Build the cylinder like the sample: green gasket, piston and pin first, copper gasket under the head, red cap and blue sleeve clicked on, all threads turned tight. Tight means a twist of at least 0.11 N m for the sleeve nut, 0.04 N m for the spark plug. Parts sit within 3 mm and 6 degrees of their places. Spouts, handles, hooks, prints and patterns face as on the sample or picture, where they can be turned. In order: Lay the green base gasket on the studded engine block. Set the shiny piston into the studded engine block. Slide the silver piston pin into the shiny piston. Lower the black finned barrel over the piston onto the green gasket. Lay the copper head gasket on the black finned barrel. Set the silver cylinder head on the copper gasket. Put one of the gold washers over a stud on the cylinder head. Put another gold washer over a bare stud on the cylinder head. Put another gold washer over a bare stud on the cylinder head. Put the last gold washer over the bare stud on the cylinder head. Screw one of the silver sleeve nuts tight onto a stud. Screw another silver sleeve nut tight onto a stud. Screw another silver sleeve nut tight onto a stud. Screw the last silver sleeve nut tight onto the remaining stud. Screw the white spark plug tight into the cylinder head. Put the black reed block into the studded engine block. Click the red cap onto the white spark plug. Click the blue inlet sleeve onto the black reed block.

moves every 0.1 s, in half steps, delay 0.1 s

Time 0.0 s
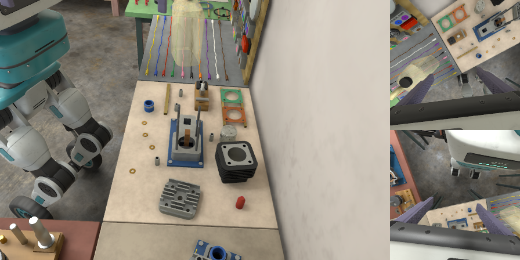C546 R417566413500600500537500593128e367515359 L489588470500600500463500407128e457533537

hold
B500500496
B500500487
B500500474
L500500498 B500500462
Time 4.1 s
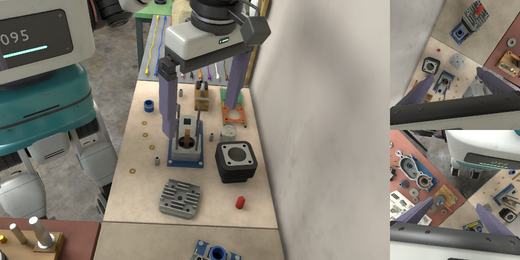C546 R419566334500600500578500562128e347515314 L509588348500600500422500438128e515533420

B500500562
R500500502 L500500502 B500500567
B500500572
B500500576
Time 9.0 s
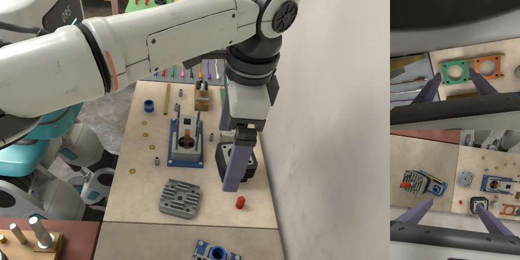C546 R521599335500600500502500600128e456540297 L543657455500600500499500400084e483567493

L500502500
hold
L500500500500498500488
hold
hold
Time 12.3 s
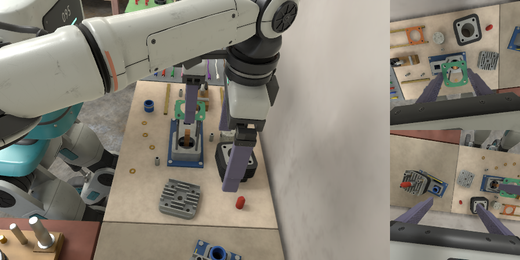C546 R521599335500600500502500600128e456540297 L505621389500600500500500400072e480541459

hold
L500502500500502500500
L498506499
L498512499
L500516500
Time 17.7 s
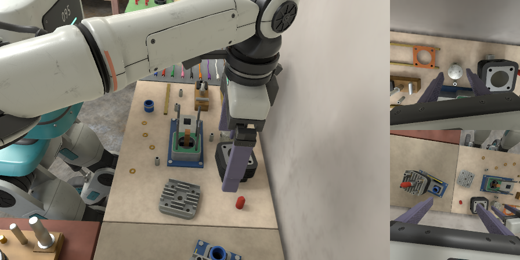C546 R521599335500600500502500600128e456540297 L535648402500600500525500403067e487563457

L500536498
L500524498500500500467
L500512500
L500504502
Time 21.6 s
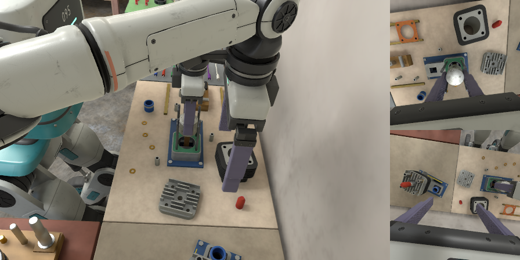C546 R521599335500600500502500600128e456540297 L504635389500600500502500400047e482546458

L500508500
hold
hold
hold
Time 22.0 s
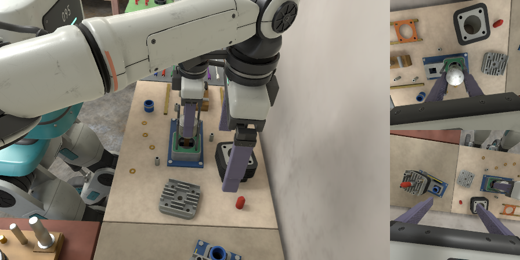C546 R521599335500600500502500600128e456540297 L504636389500600500502500400047e482547457

L500514500
L500528500
L498530500
L498524500
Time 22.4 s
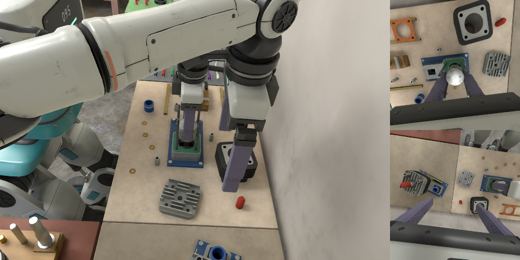C546 R521599335500600500502500600128e456540297 L505640389500600500503500400047e483549457

L500514500
hold
hold
L500500500500500500512
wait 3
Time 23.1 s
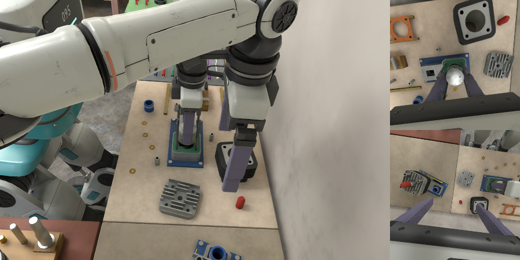C546 R521599335500600500502500600128e456540297 L504643389500600500503500400047e483551457

hold
hold
L500490500
L500472500
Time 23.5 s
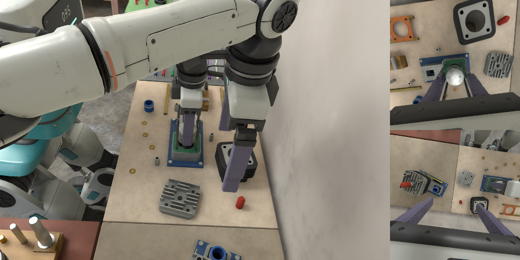C546 R521599335500600500502500600128e456540297 L504643389500600500503500400059e483551457

L500448502
L501426504e483460508
L501414514500500500469
L501416531
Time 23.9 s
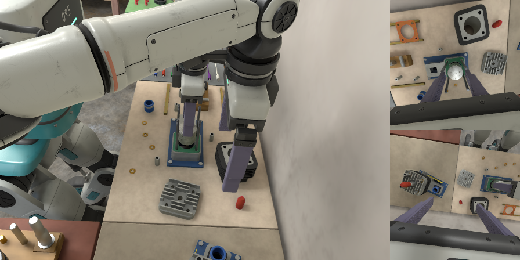C546 R521599335500600500502500600128e456540297 L505632389500600500503500400059e481545458

L505434552
L509460572500502500500
L510490584
L509516588502502501500e493502574
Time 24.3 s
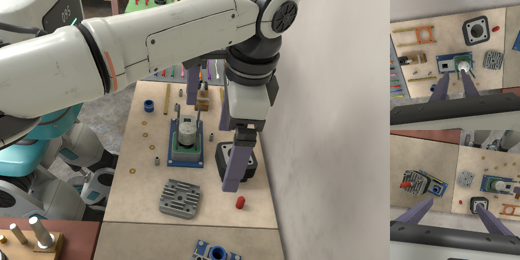C546 R521599335500600500502500600128e456540297 L506617400501600499502499400027e478538470

L509534588e492508570
L509544586e492516568
L510554582e493524565
L508560576500502500500e494528559
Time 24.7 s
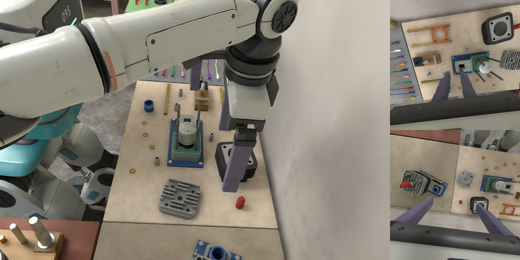C546 R521599334500600500502500600128e456540297 L508624420500600500501500400028e477540486

L509564568e495528548
L507568560
L505562544
L502550526
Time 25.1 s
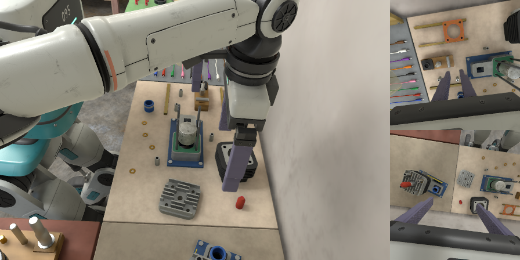C546 R521599335500600500502500600128e456540297 L510638435500600499500499400028e476547498

L503530512
L500512502
L500502500
hold
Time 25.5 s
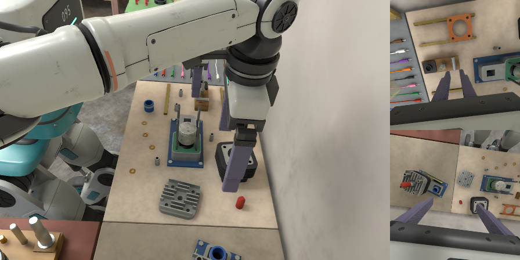C546 R521599334500600500502500600128e456540297 L510646439500600500500500400028e476550500

hold
L502514500
L502530500
L500532502
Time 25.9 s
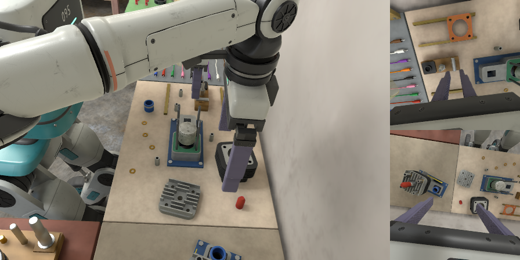C546 R521599335500600500502500600128e456540297 L510648439500600500500500400028e477551500

L500524502
L500516500
hold
L500502500
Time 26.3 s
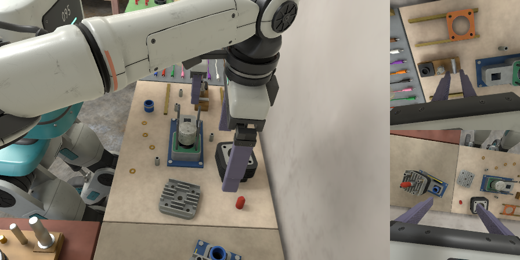C546 R521599335500600500502500600128e456540297 L510653439500600500500500400028e478554500

L500500500500500500472
hold
L500498500
hold
hold
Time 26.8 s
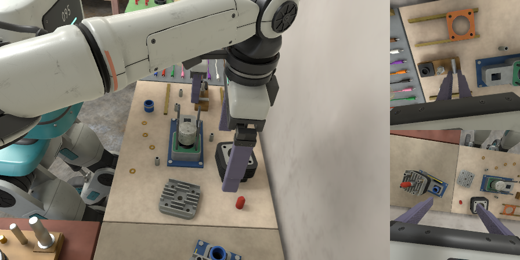C546 R521599335500600500502500600128e456540297 L510652439500600500500500400011e478554499

hold
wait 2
L499480496
L495458489e493474496
L488440476e491462488
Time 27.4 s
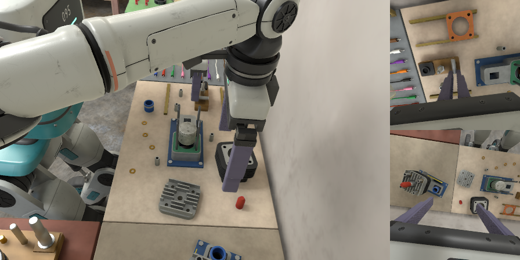C546 R521599335500600500502500600128e456540297 L510649439500600500500500400011e478553500

L480428462
L475424450
L472426443
L469430440
